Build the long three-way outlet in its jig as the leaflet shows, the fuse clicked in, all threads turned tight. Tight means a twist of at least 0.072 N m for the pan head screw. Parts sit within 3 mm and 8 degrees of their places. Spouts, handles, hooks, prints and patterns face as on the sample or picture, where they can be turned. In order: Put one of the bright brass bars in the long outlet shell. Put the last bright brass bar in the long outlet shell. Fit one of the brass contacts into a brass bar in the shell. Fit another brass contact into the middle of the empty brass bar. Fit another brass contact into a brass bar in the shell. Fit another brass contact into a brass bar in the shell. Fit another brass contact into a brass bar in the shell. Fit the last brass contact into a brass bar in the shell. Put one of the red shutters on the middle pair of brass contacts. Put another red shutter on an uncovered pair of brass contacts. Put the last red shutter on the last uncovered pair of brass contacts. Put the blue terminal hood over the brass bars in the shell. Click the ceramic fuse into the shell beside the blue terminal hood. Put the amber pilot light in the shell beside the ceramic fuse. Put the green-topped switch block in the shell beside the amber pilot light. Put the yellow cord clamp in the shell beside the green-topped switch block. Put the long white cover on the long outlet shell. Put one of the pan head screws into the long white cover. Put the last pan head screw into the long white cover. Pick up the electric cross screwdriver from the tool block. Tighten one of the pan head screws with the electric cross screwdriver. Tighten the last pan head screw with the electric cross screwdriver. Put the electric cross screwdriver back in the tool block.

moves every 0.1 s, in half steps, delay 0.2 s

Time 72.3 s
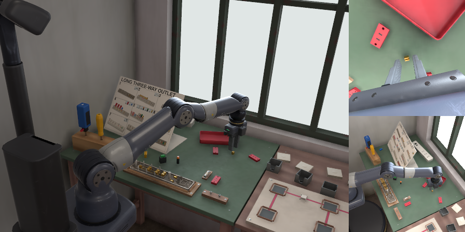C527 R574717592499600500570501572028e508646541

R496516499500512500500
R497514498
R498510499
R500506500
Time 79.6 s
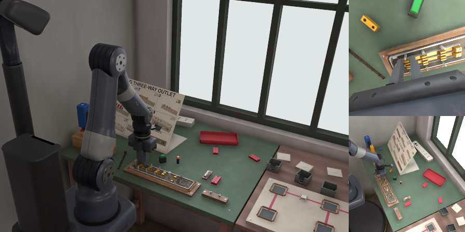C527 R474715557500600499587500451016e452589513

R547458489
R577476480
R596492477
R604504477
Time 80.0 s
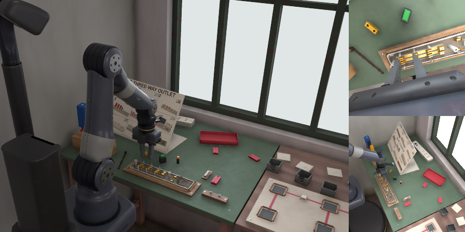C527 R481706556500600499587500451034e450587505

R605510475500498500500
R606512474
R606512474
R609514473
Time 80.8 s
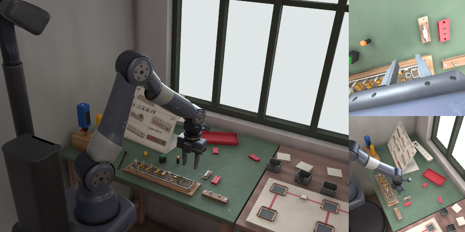C527 R526710545499600500588501452040e472593510

R588522478
R567526483
R538522490
R515514496
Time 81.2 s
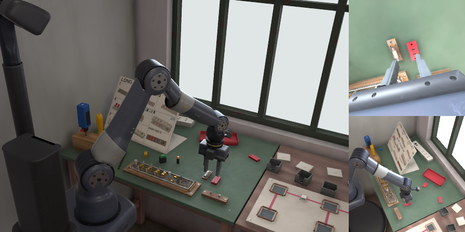C527 R547715540499600500588501452040e487601511

R503506499501498498500
hold
R498500499
hold
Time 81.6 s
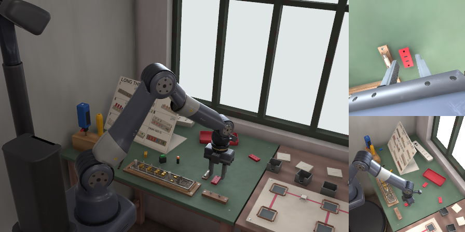C527 R551718540499600500588501453040e491604512

hold
hold
R497498501
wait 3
R498506499
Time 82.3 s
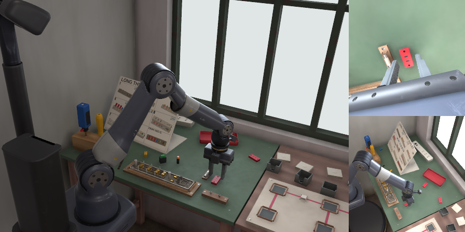C527 R550718540499600500588501453040e491604512

R497512498500500500492
R497516498
R498516499
R500514500
R500512500
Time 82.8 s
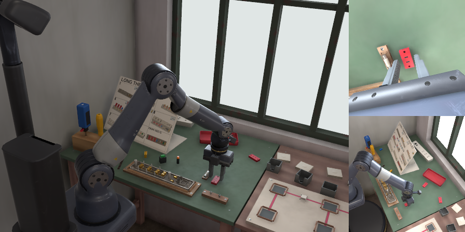C527 R550719540499600500588501453035e492605512

R500508500
hold
R498500499
R498500499500500500486
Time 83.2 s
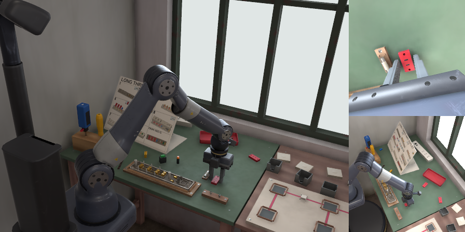C527 R550723540499600500588501453032e493606513

hold
hold
hold
hold
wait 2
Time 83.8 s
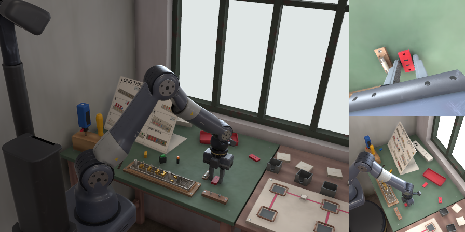C527 R550723540499600500588501453026e493606513

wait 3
R498490499
R496480499
R482468502
R461462504
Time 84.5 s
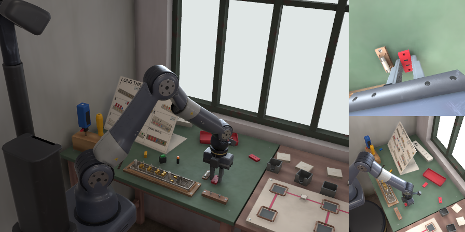C527 R550722540499600500588501453023e493606513

R431462508
R408468514500502500500
R397476516
R394480516
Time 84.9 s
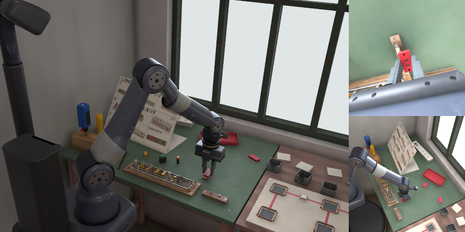C527 R539714541500600500588500452023e485600511

R394484516
R394484516
R395484515
R395486515
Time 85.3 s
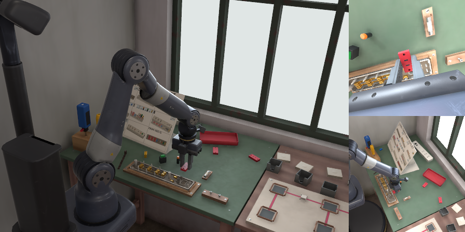C527 R516710545500600500588500452023e469592509

R397490516
R399492515
R412500512500502500500
R433508509
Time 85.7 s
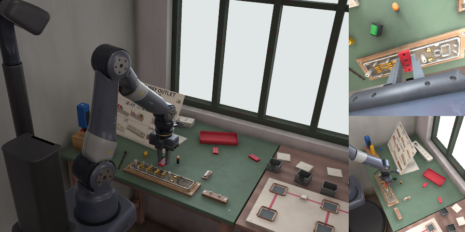C527 R493707548500600500588500452023e456587505

R461512507
R485510504501500503500
R497508501
hold
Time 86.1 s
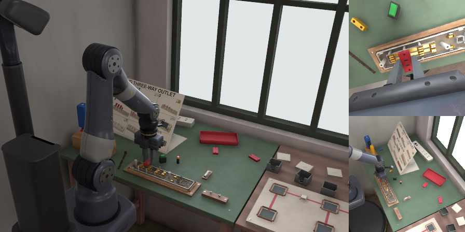C527 R481709550500600500587500451023e450586503

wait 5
R503500499
hold
hold
hold
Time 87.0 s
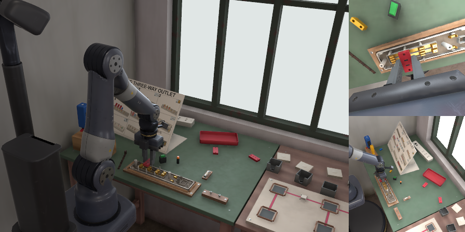C527 R481710550499600500587500451023e450586504

R500506500
R500512500
R499516497
R499516497
R501514498
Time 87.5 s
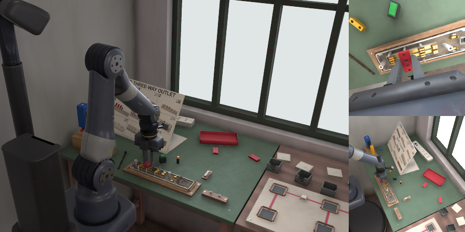C527 R481711550499600500587500451023e451587505

R500510500
R500508500
R500506500
R501504498
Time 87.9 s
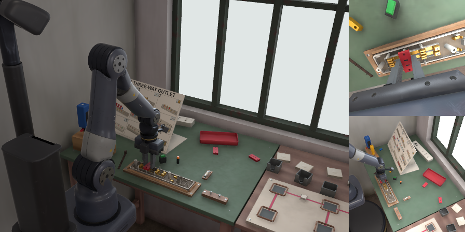C527 R481714550499600500587500451023e453587508

R501502498
hold
hold
R501502498500500500510
R501502498500500500506
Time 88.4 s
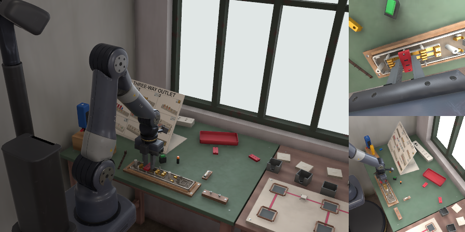C527 R481715550499600500587500451023e453588508

R500500500
hold
hold
hold
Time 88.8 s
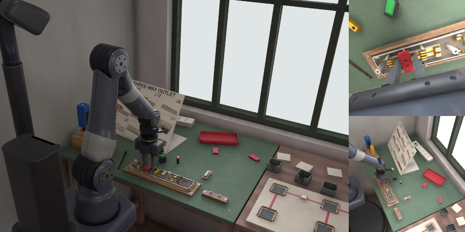C527 R481715550499600500587500451029e453588509

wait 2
R499488497
R501476498
R511466505500498500500
R524464514500496500512
R552472531500492500500
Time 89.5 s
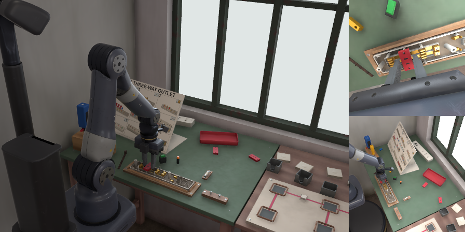C527 R481713550499600500587500451029e452587506

R581482549500490500500
R600496560500488500500
R602506561500484500500
R602510561501482498500
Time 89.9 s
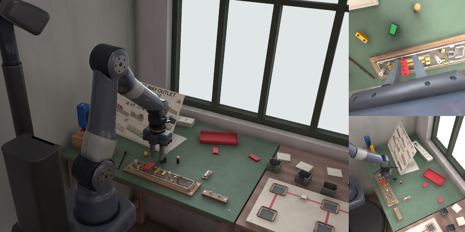C527 R492707557499600500590500456029e455588509

R603510562501482498500
R602510561501482498500
R602510561500480500500
R599510561500480500500
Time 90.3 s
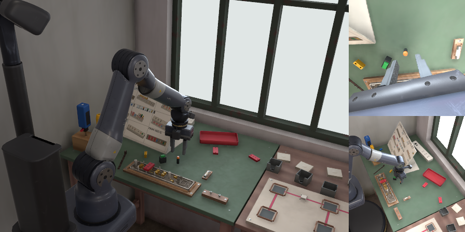C527 R514709570499600500595501467041e470596521

R602510563501482498500
R602512561501484498500
R598516558501486498500
R581520549501490498500
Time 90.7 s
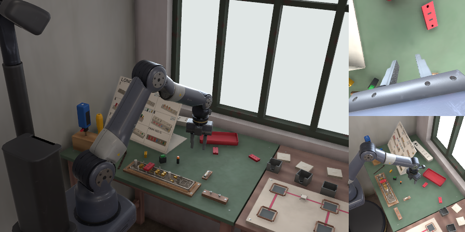C527 R533711582499600499598501480041e484610532

R560522537501494498500
R534518521501496498500
R514514507
hold
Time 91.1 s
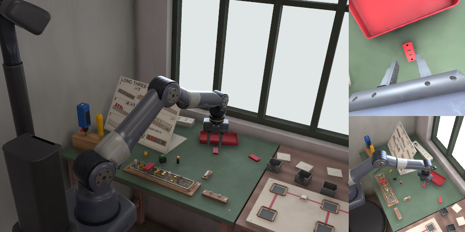C527 R554716595499600499599501490041e496627541

R500500500501500498500
hold
hold
hold
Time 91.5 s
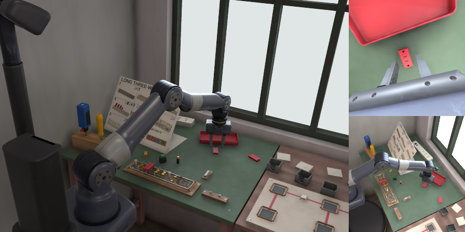C527 R556718596499600500600501491041e497630542

hold
R497498498
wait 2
R498498499
hold
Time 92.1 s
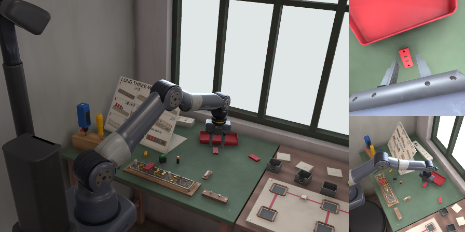C527 R555718596500600500600500491041e497629542

hold
R498504499
R497510498500500500492
R498516496
R499516497
R498514499
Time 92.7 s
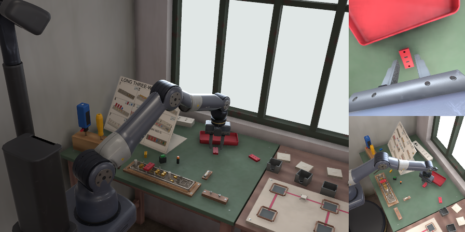C527 R555719596499600500600501491037e497630542

R498510499
R498508499
hold
hold
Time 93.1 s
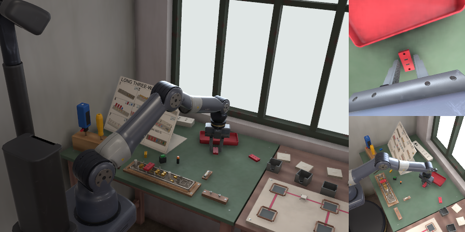C527 R555722596500600500600500491033e498631542

R499500497500500500486
hold
hold
R498498499
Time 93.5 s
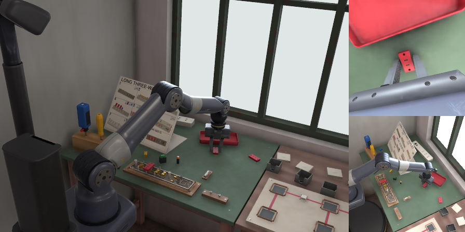C527 R555723596499600500600501491027e498631542

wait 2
R498488499
R495478497
R483468486500502500500
R468462473500506500500
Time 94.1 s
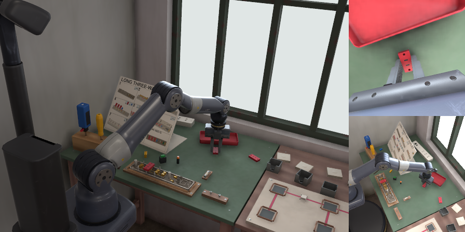C527 R555722596499600500600501491023e498631542

R443462456500510500500
R423468442500512500500
R416476435500514500500
R413482432500516500500
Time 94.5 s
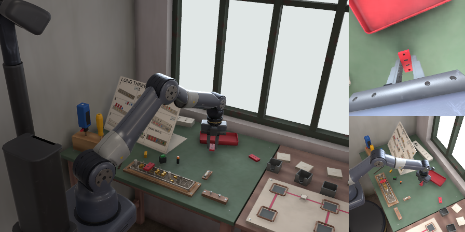C527 R548715590500600500599500486023e492620537

R413486432499516502500
R413486432499518502500
R413486432499518502500
R413486432499518502500
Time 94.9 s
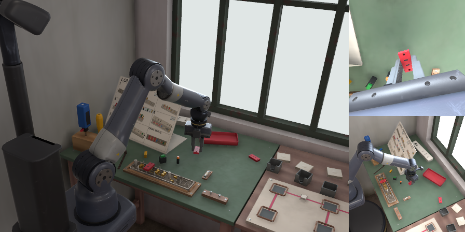C527 R530711576500600500597500475023e480604527

R413488432500518500500
R413488432500518500500
R416490432499516502500
R416494435499512502500
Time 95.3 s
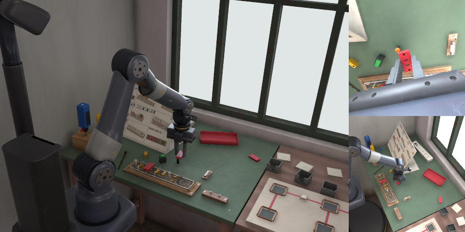C527 R511708562500600500592500462023e467593516

R428502445499510502500
R445510457499508502500
R468512473
R488510489
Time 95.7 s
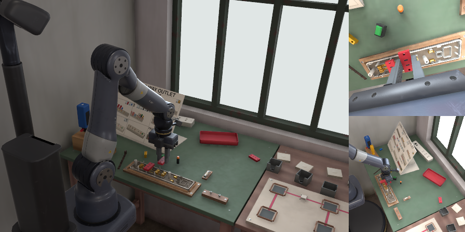C527 R494707548500600500588500453023e454587504

hold
R500502500
hold
hold
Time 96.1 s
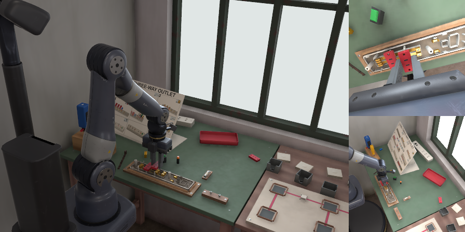C527 R490709545500600499587500451023e453587503

hold
hold
R503500499
hold
hold
R500500500
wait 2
R500506500
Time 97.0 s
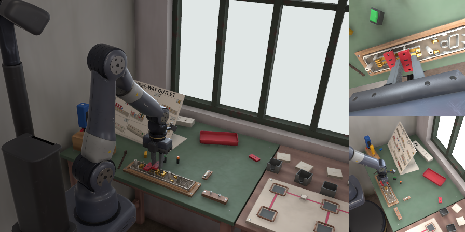C527 R490710545500600499587500451023e453587503

R500514500
R500516500
R501516498
R499514497
R498512499
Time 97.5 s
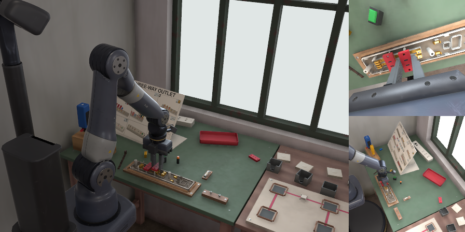C527 R490712545500600499587500451023e455587505

R500508500
R500506500
R501504498
hold
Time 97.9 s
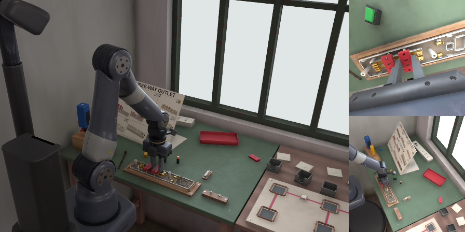C527 R490715545500600499587500451023e456588507

R501502498
R500502500
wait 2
R500502500500500500510
R500502500500500500506
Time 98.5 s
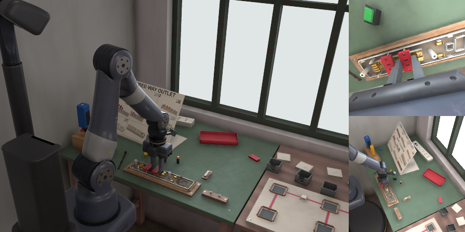C527 R490715545500600499587500451023e457588507

hold
hold
hold
hold
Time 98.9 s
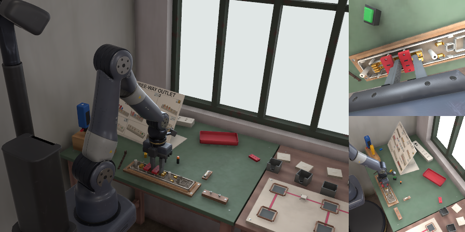C527 R490715545500600499587500451029e457588507

hold
R501498498
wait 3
R498488499
R500476500
R510466502503502499500
R526464508503504499538
R558472518503506499500
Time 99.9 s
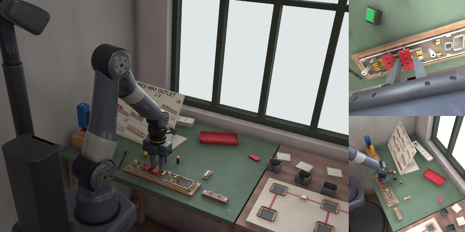C527 R490713545500600499587500451029e455587506

R590482531504506498500
R609492536505508496500
R612500539506512495500
R615506538507514493500
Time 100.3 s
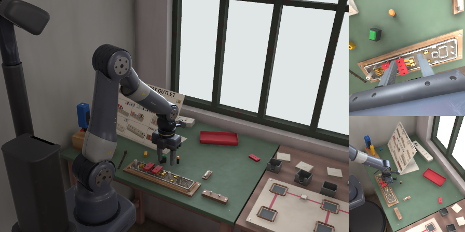C527 R502707549500600502585501448052e458588506

R614508540507514493500
R614508540507514493500
R616508539507514493500
R615506538508514491500
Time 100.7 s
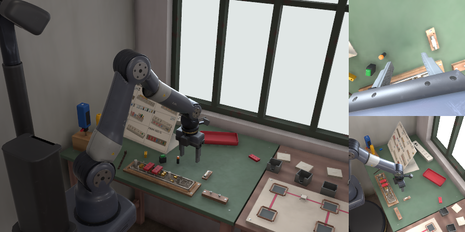C527 R523707557504600506581500441067e472594514

R614506540508516491500
R614506540508516491500
R616508539508514491500
R616506539507514493500
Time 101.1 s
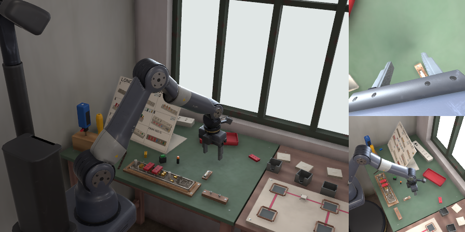C527 R551709567510599511573500432067e486604520

R615506538506514492500
R612508539506512492500
R610512538506510492500
R590518531505508493500
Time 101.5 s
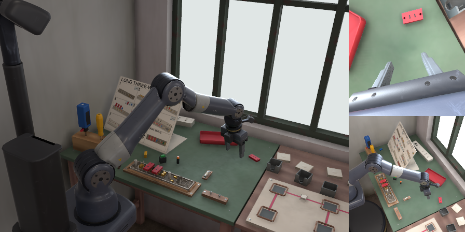C527 R573711574515598514566501425067e500619526

R569522523
R539518515502502497500
R514514505
R502504501501502498500
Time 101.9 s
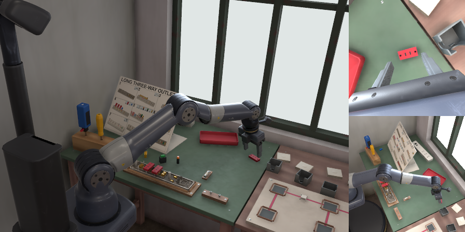C527 R595715582520597516561500421067e512641530

hold
hold
hold
hold
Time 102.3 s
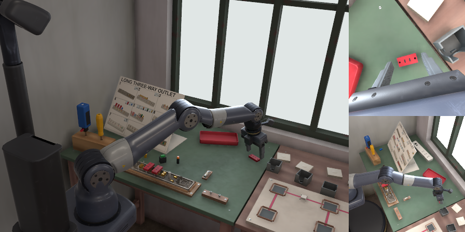C527 R598717583521596516560500420067e513644531

hold
R497496501
R496496499
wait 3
R498504499
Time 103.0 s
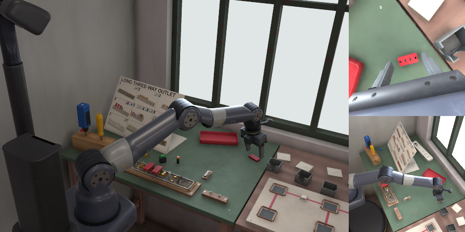C527 R598717583522596516560500420067e513643531

R497510498500500500492
R498516496
R498516496
R499514497
R498510499
